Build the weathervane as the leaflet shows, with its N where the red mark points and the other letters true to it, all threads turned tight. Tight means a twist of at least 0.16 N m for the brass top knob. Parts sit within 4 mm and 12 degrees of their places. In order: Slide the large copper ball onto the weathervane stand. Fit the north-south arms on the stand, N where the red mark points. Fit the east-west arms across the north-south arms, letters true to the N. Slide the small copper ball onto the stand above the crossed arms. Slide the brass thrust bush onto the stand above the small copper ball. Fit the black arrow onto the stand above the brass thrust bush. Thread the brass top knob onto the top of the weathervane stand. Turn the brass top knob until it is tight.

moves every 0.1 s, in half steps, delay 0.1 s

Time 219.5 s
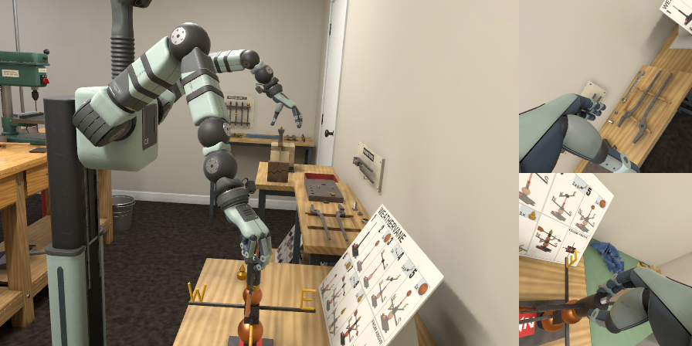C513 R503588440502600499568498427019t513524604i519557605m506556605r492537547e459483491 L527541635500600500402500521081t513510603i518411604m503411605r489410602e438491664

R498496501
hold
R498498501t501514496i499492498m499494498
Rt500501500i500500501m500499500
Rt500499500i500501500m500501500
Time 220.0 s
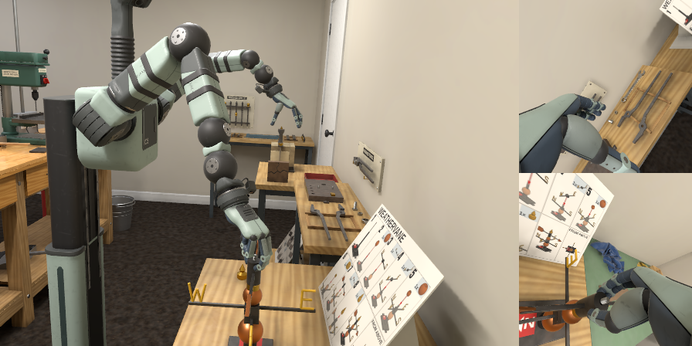C513 R503588440502600499568498427020t513524604i519557605m506556605r492537547e460483491 L527541635500600500402500521081t513510603i518411604m503411605r489410602e438491664

hold
Rt500500499i500500499m500501499
Rt500499500i500501500m500501500
Rt500495500i500505500m500505500
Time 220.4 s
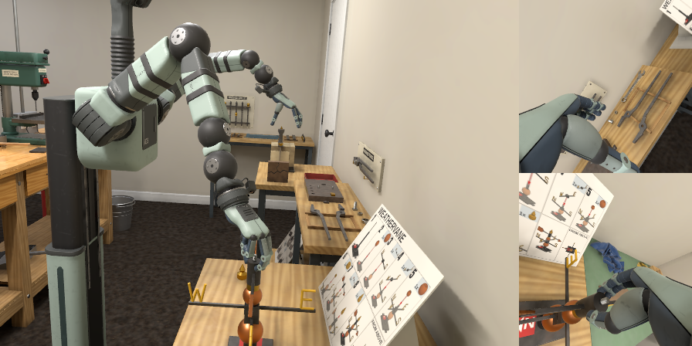C513 R503588440502600499568498427024t513521604i519559605m506558605r492537547e460483491 L527541635500600500402500521081t513510603i518411604m503411605r489410602e438491664

Rt500493500i500506500m500506500r500499504
Rt500495500i500504500m500504500
Rt500498500i501501500r500499504
R497486499500498500500t500498500i501502500m500502500r500499504
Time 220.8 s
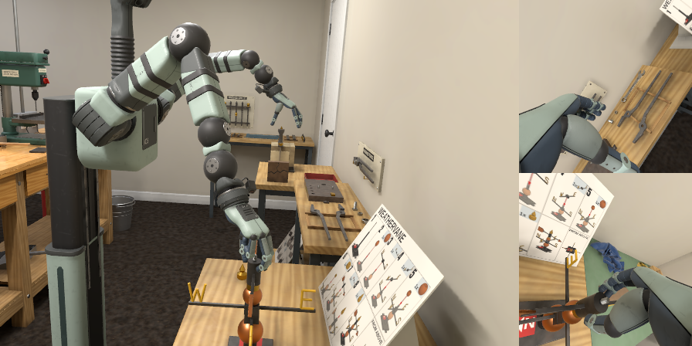C513 R503588440502600499568498427035t513516604i519564605m506563605r492536550e460483491 L527541635500600500402500521081t513510603i518411604m503411605r489410602e438491664

R497464499500496500500t500497500m499503500r500499504
R495442503500490500500t500497500i500502500r500499504
R495420507500484500500t500494500i500505500m500506500
R494416523503476501500i500505500
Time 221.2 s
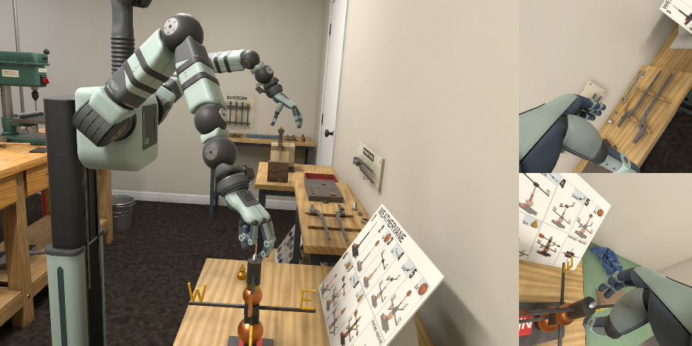C513 R503578441502600499572498431040t513513604i520566605m505566605r492534555e455478492 L527541635500600500402500521081t513510603i518411604m503411605r489410602e438491664

R491430545501468502500t500496500m500504500
R492456564500464500500
R492488578500464500500
R494512586500464500500
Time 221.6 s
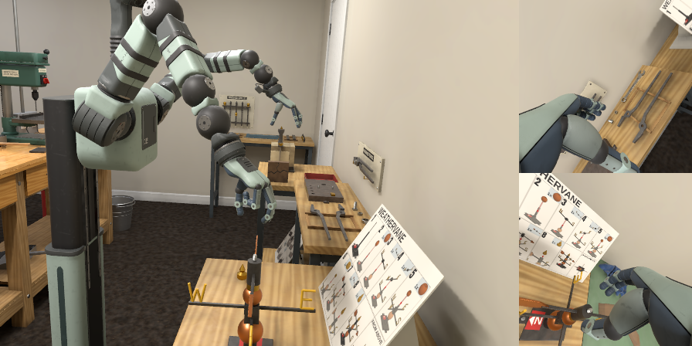C513 R501566455501600499588499453049t513509604i520570605m505570605r492534555e443468498 L526541635500600500402500521081t513510603i518411604m503411605r489410602e438491664

R493526590502462499500
R492530591503462501500e511506521
R489532590501464502500e514508524
R489532590500464500500e514510520
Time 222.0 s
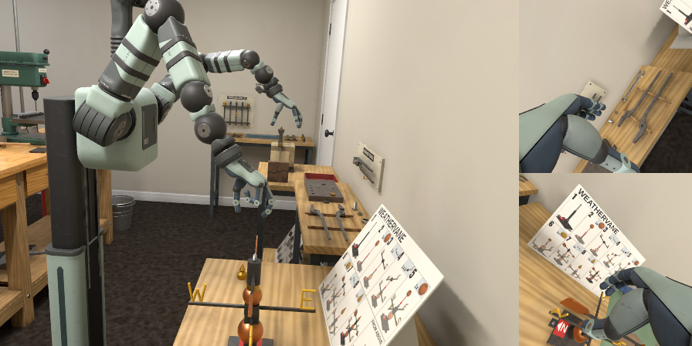C513 R500572472501600500597499477049t513509604i520570605m505570605r492534555e443468502 L527541635500600500402500521081t513510603i518411604m503411605r489410602e438491664

R490532592500462500500
R492532591500462500500
R491532589502464499500
R491532589503464501500
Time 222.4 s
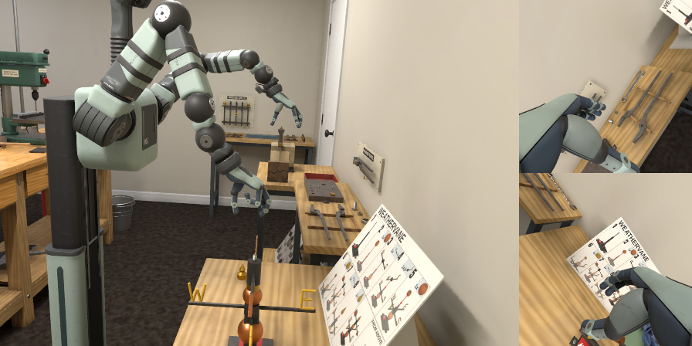C513 R499579493501600500600499505049t513509604i520570605m505570605r492534555e446470506 L526541635500600500402500521081t513510603i518411604m503411605r489410602e438491664

R491534589501464502500
R491538585500464500500
R492544578500464500500
R493554571500464500500e545540496
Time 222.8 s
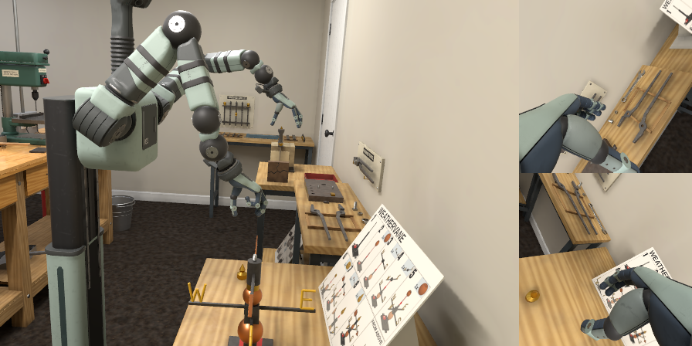C513 R497588513500600500595500532049t513509604i520570605m505570605r492534555e451474512 L527541635500600500402500521081t513510603i518411604m503411605r489410602e438491664

R493564562502466499500e551550486
R495570547502470499500e555562493
R495576536500474500500
R495578527500478500500
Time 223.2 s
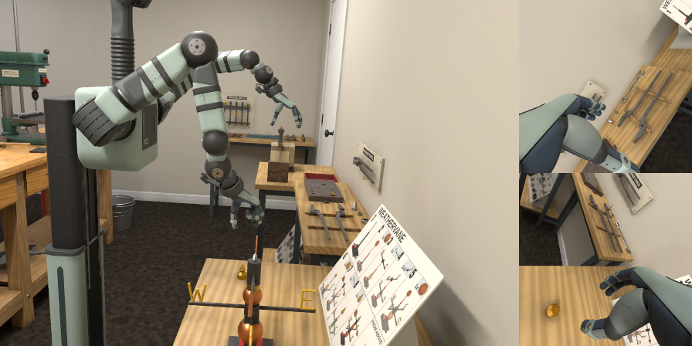C513 R496603526500600500584500555049t513509604i520570605m505570605r492534555e462485511 L527541635500600500402500521081t513510603i518411604m503411605r489410602e438491664

R496580515500480500500
R497574508500484500500
R498564501502488499500
R496552497502490499500
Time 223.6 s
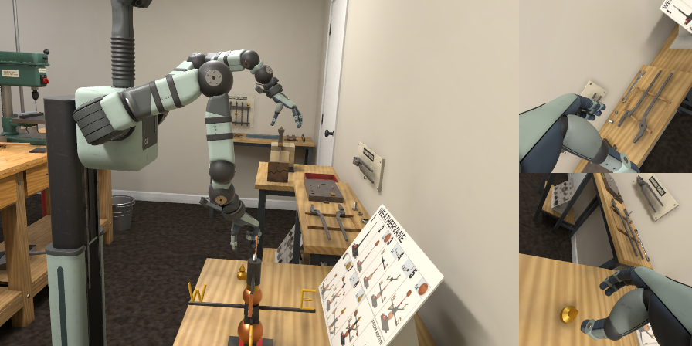C513 R496620530499600500575501566049t513509604i520570605m505570605r492534555e472502510 L527542635500600500402500521081t513510603i518411604m503411605r489410602e438491664

R496538497500494500500
R497522499500496500500
hold
hold
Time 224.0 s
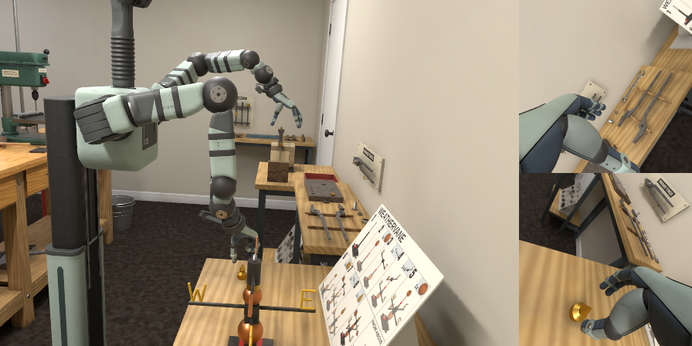C513 R496627530499600500572501570049t513509604i520570605m505570605r492534555e475512508 L527541635500600500402500521081t513510603i518411604m503411605r489410602e438491664

R498498496
hold
R498510496
R498528496
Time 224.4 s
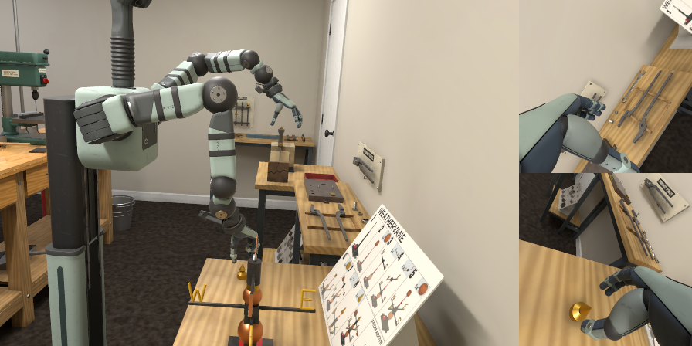C513 R496627530499600500572501570049t513509604i520570605m505570605r492534555e475511508 L527541635500600500402500521081t513510603i518411604m503411605r489410602e438491664

R497540495499500498500
R497544495
R496540497t500504500i500497500m500497500
R496530497i500499500m500499500
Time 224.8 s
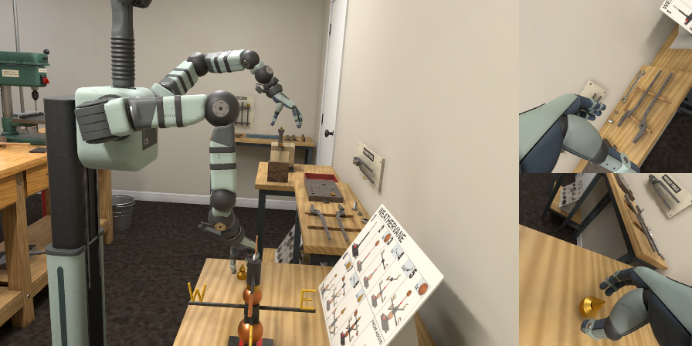C513 R496636529500600499572501570049t513509604i520570605m505570605r492534555e477519507 L527541635500600500402500521081t513510603i518411604m503411605r489410602e438491664

R497518499t500511500i499495500m500496500r500500499
Rt500502500i500498500m500498500r500499500
Rt500504500i500497500m500497500
R499498498t501510498i500494499m500494499r500500498
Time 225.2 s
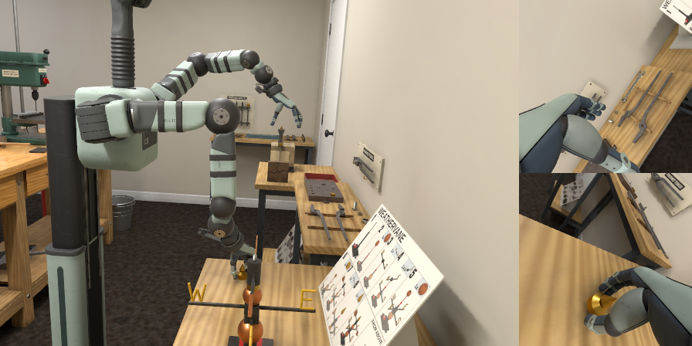C513 R496640529500600499572500570039t513515604i520567605m505567605r492534555e477524507 L527541635500600500402500521081t513510603i518411604m503411605r489410602e438491664

Rt500502500i500497500m500497500r500501500
Rt500503500i500495500m500496500r500500501
Rt499496501i500494501m500494501
Ri500490500m500491500
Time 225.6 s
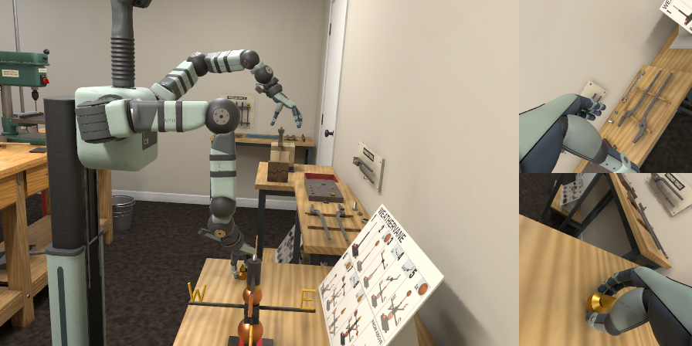C513 R496640529500600499572500570030t513519604i520562605m505562605r492534555e477524507 L527541635500600500402500521081t513510603i518411604m503411605r489410602e438491664

Ri500495500m500493500
Rt500499500i500499500m500495500
Rt500505499i500497499m500499499
Rt501514497i499493498m500495498r500500498
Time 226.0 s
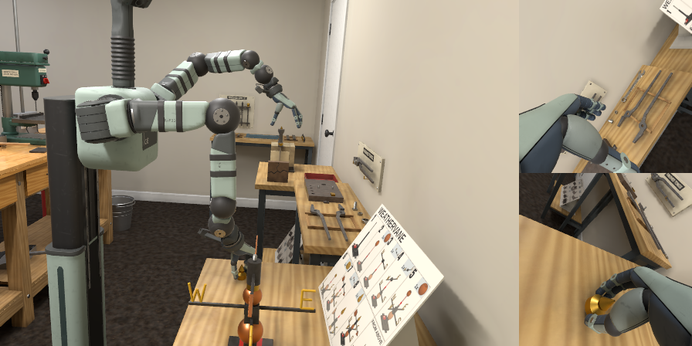C513 R496640529500600499572500570026t513517605i520556606m505555605r492533556e477524507 L527541635500600500402500521081t513510603i518411604m503411605r489410602e438491664

Rt502522494i499489497m500492496
Rt502523493i498489496m500490495r500500497
Rt501515497i499492498m500493497
Rr500500498
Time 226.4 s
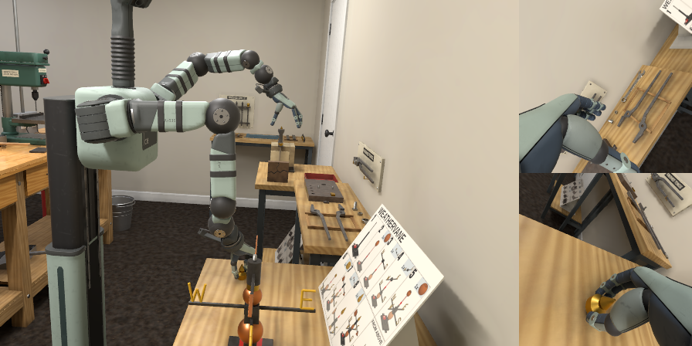C513 R496640529500600499572500570022t513520604i520554605m505555605r492534553e477524507 L527541635500600500402500521081t513510603i518411604m503411605r489410602e438491664

Rr500500498
Rt501515496r500500498
hold
Rr500500498
hold
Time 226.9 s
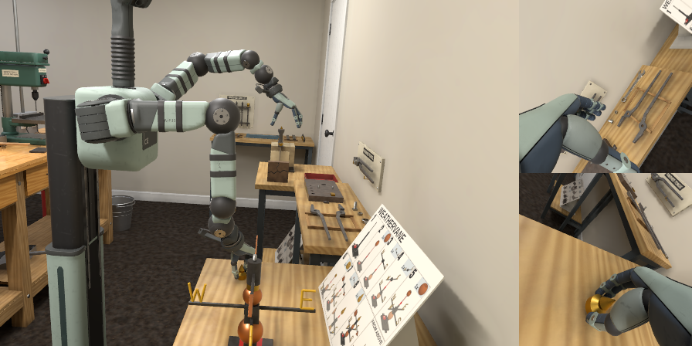C513 R496640529500600499572500570022t512519604i520554605m505555605r492534550e477524507 L527541635500600500402500521081t513510603i518411604m503411605r489410602e438491664

R496498497
Rt502515496r500501498
hold
hold
R488478499502498499500
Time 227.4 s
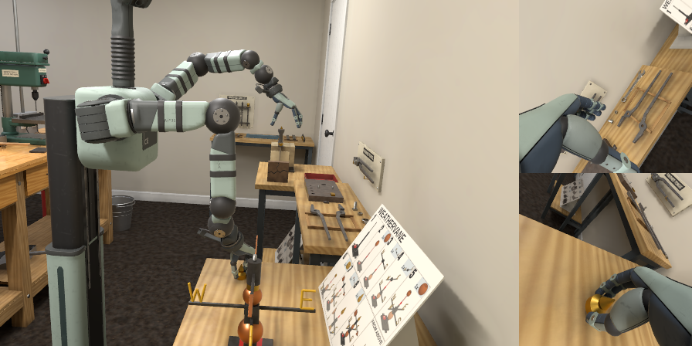C513 R495640529500600499572500570022t513519604i520554605m505555605r492534548e477524507 L527541635500600500402500521081t513510603i518411604m503411605r489410602e438491664

R478456500502492499500r500501499
R468436498500488500500
R461420497500484500500t501516496i498492497
R458408492500482500500t502519495i498491497m499492497r500501500
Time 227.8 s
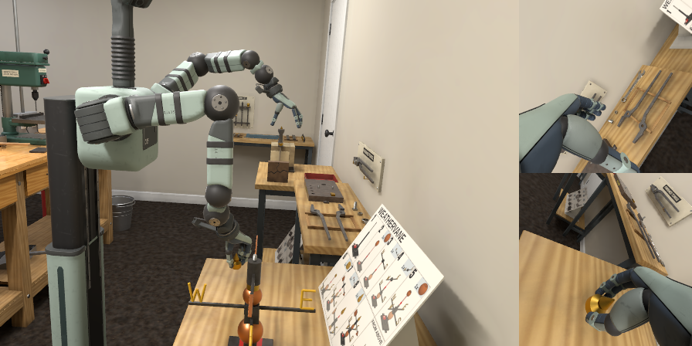C513 R489627529500600500566500575022t513519604i520554605m505555605r492535547e475512507 L527541635500600500402500521081t513510603i518411604m503411605r489410602e438491664

R458404483500480500500t502521494i498489497m499491497
R466404468500476500500t502522493i499489496
R476408456503474501500
R487416442503474501500m500490496
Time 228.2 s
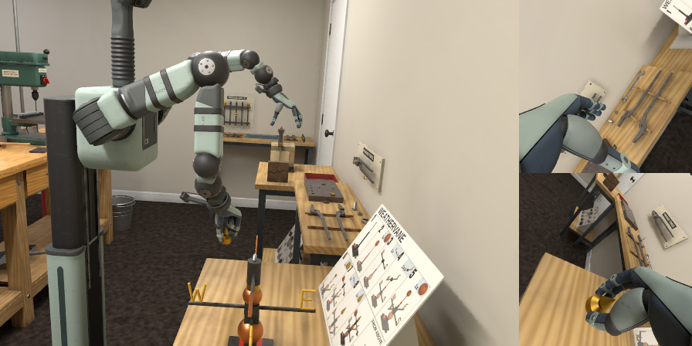C513 R483608524501600500554500584022t513520604i520554605m505555605r492536547e470497504 L526541635500600500402500521081t513510603i518411604m503411605r489410602e438491664

R496424428500472500500
R506434419500472500500e463460462
R516444411500474500500
R524454408500476500500
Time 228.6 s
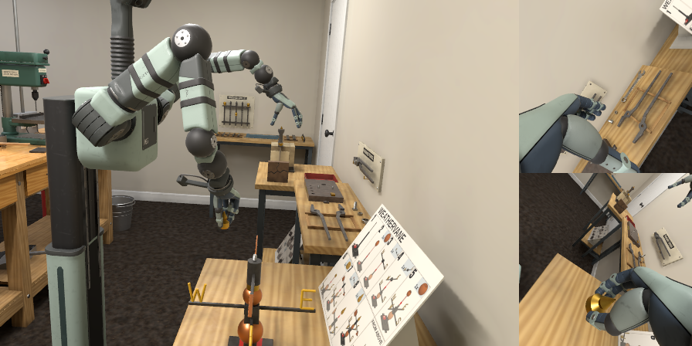C513 R483592508501600500535500594022t513520604i521554605m505555605r492536547e460483495 L526541635500600500402500521081t513510603i518411604m503411605r489410602e438491664

R527462406501476502500
R528464403501476502500
R528464403500476500500
R529464405500476500500
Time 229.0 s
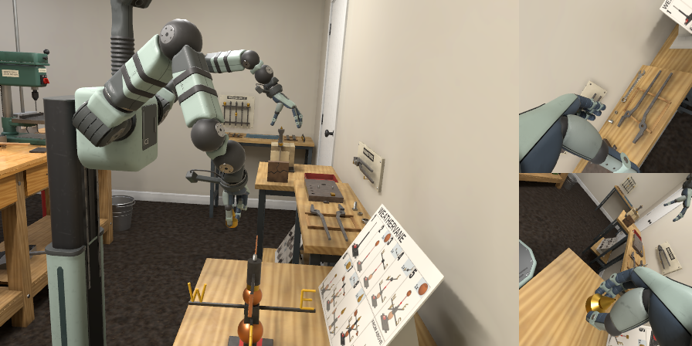C513 R490583487500600500517500599021t513520604i521554605m505555605r492536547e456483483 L527541635500600500402500521081t513510603i518411604m503411605r489410602e438491664

R527464406500476500500
R527464406500476500500
R530464407500476500500
R529466410499476498500
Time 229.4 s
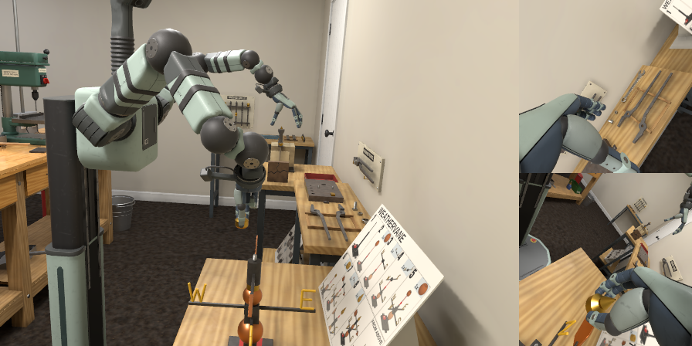C513 R496576466499600501498499600021t513520604i521554605m505555605r492536547e453489467 L527541635500600500402500521081t513510603i518411604m503411605r489410602e438491664

R526468413499478498500
R525476416497480499500e481584434
R521486420497482499500
R512506447500486500500
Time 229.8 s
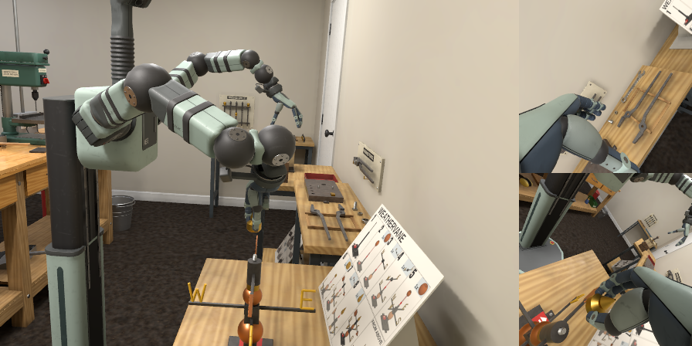C513 R503570444500600500481500598021t513520604i521554605m505555605r492536547e448511448 L526541634500600500402500521081t513510603i518411604m503411605r489410602e438491664

R507528474500490500500
R503534492499494498500
R500528500
R496514502
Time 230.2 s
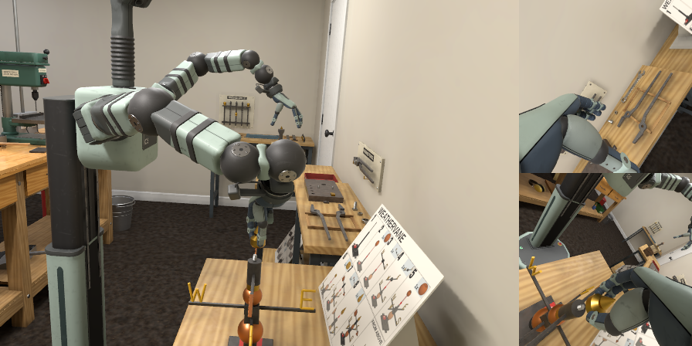C513 R504577440500600500477500597021t513520604i521554605m505555605r492536547e450518447 L527541635500600500402500521081t513510603i518411604m503411605r489410602e438491664

R497502504t501520494i497488496
hold
R497498504
hold
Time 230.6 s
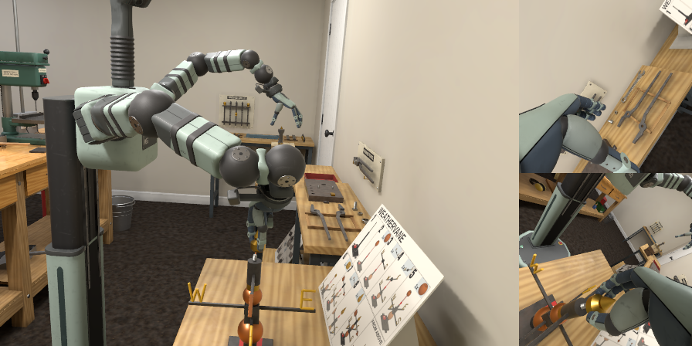C513 R504578440500600500477500597022t512520604i520554605m505555605r492536547e451518447 L527541635500600500402500521081t513510603i518411604m503411605r489410602e438491664

hold
hold
R495496507
hold
hold
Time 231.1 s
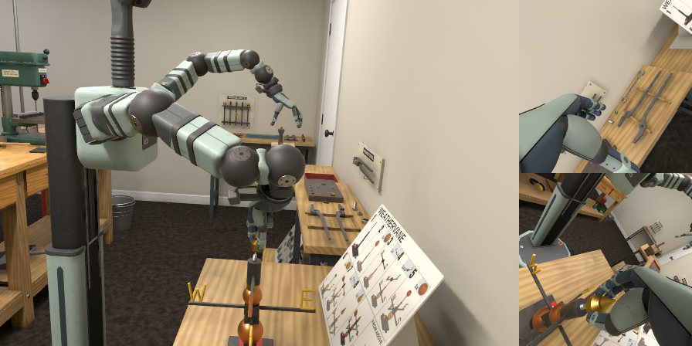C513 R504578441500600500476500597022t512520604i520554605m505555605r492536547e451518447 L527541635500600500402500521081t513510603i518411604m503411605r489410602e438491664

hold
R494502501
R491508500498500501500
R491510500
R494508501
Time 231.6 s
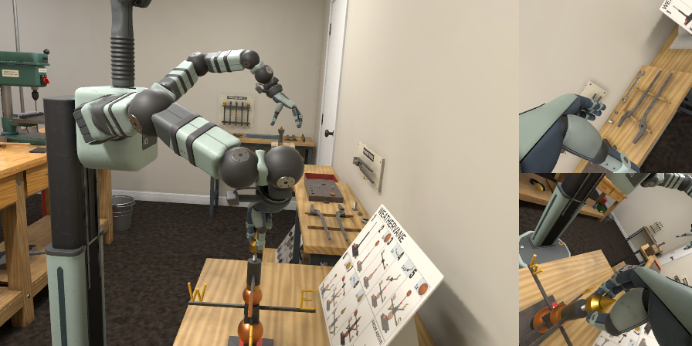C513 R504579441500600500477500597022t512520604i520554605m505555605r492536547e451518447 L527541635500600500402500521081t513510603i518411604m503411605r489410602e438491664

R494508501
R496508500
R496506502
R497504504
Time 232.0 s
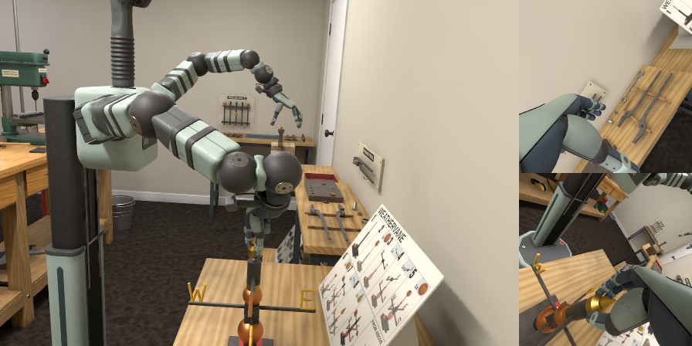C513 R503581440500600499476501597022t512520604i520554605m505555605r492536547e451519447 L527541635500600500402500521081t513510603i518411604m503411605r489410602e438491664

R497502504
hold
hold
R497500504498536501500
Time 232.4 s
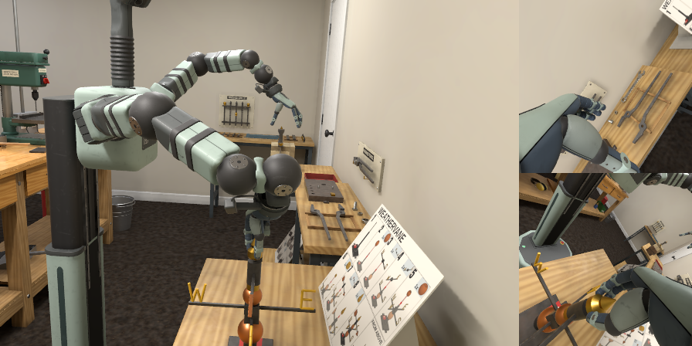C513 R503582440500600499476501597022t512520604i520554605m505555605r492536547e451520447 L526541635500600500402500521081t513510603i518411604m503411605r489410602e438491664

R497502504498574501500
R497502504500588500500
R497500504500590500500e497424526
R497500504501594502500t504522494m500491497
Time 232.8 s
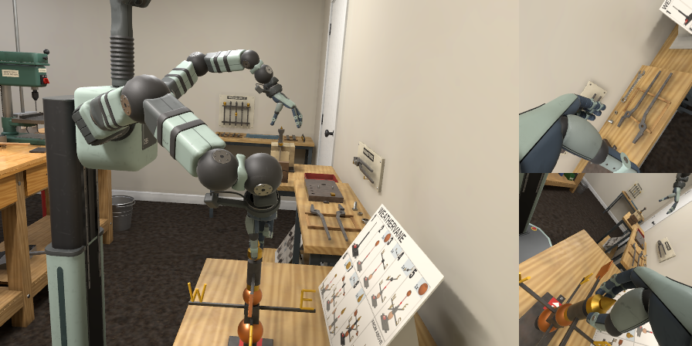C513 R503582441499600498520502598022t511519604i520553605m505554605r492536547e447510447 L526541635500600500402500521081t513510603i518411604m503411605r489410602e438491664

R497502504501600502500
R496502502500604500500
R494502501498606501500
R492502502499608503500
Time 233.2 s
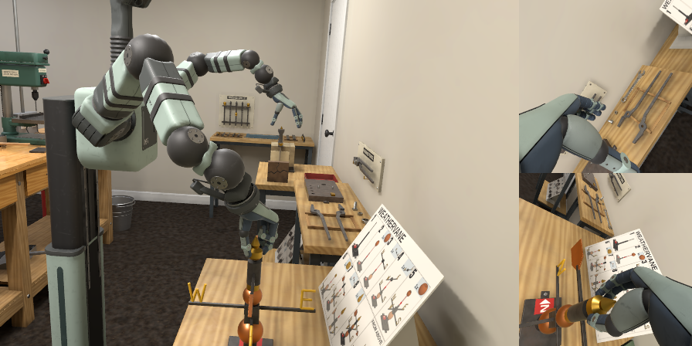C513 R504582441499600500581501558022t510519604i520552605m505554605r492536547e446491457 L527541635500600500402500521081t513510603i518411604m503411605r489410602e438491664

R492504502499608503500
R490504503499606503500
R490504503499606503500t507521493
R490504503500608504500t507520494m500488495
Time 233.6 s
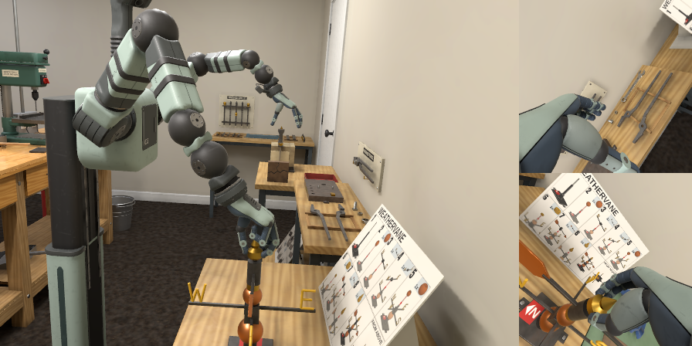C513 R504581440499600500598501481021t510521604i520554605m505556605r492536547e446479471 L527541635500600500402500521081t513510603i518411604m503411605r489410602e438491664

R490504503501608502500
R491504504499608503500t504518494i497485495
R491504504499608503500
R491504504499608503500
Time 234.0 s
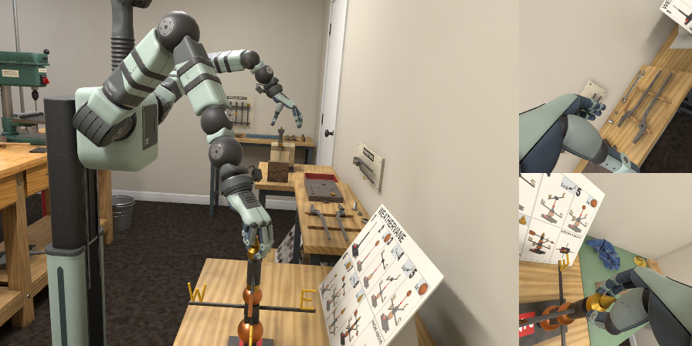C513 R504581440500600501554501416021t514521604i520556605m505556605r492536547e455479490 L527541635500600500402500521081t513510603i518411604m503411605r489410602e438491664

R491504504501608502500
R493504504501608502500
R493504504501608502500t500519494i498485495m500490496
R493502504501608502500
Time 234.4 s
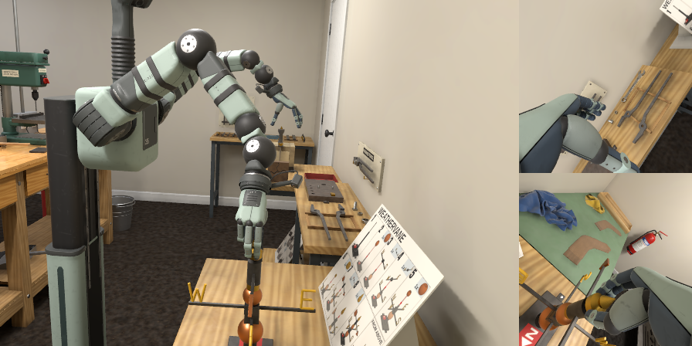C513 R504582440501600501476501403022t515520604i520555605m505555605r492536547e463487496 L527541635500600500402500521081t513510603i518411604m503411605r489410602e438491664

R495502503501608502500
R495502503501608502500t499521494i498487496m500492497
R495502503500608500500
R495502503500608500500
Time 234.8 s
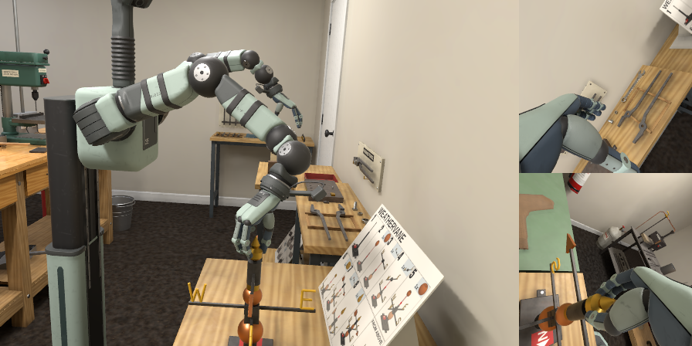C513 R503582440501600500413501451022t514520604i520554605m505554605r492536547e471503491 L527541635500600500402500521081t513510603i518411604m503411605r489410602e438491664

R496502502502608499500e506588441
R496502502502594499500e495562440
R496496502503552501500e491528460
R496494502
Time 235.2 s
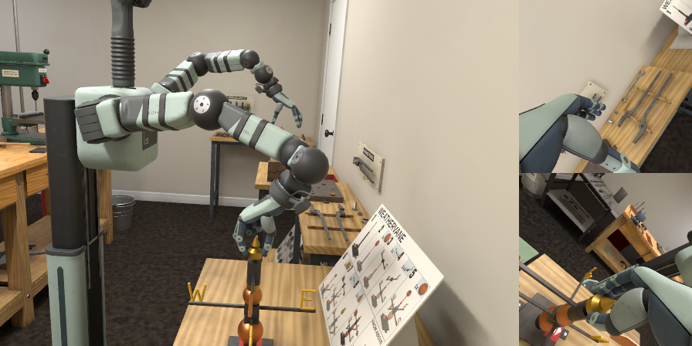C513 R503582441502600499404502526022t512520604i519554605m505555605r492536547e473519480 L526541635500600500402500521081t513510603i518411604m503411605r489410602e438490664

R496494502500502500500
hold
hold
hold
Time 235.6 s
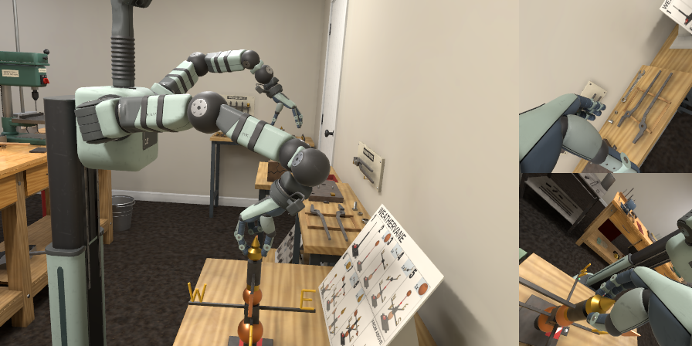C513 R503582440501600499406501533022t511520604i519554605m505555605r492536547e472519478 L527541635500600500402500521081t513510603i518411604m503411605r489410602e438491664

R496500502t502514497i499492498m500494498e498500496
R496502502t500503499i500498499m500498499e498498496
Rt500499500i500501500m500501500
R496502502500492500500
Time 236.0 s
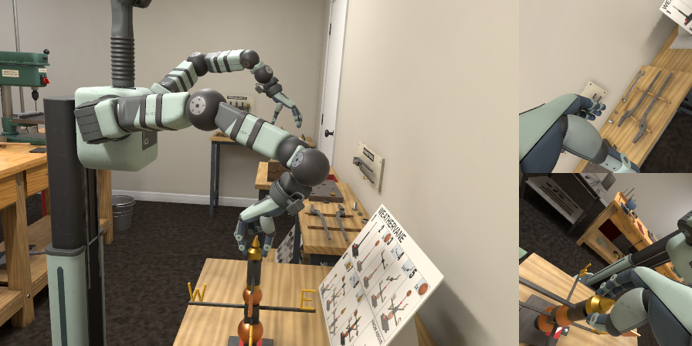C513 R503582441501600499406501533024t511518604i520554605m505556605r492536547e472518477 L526541635500600500402500521081t513510603i518411604m503411605r489410602e438491664

R496502502500456500500t501500500i500501500m500501500
R496500502502418499500t500499500i500501500m500501500
R495498503502402499500t500497500i500504500m500504500
R495496503499398498500t500494500i499510500m500508500r500499503
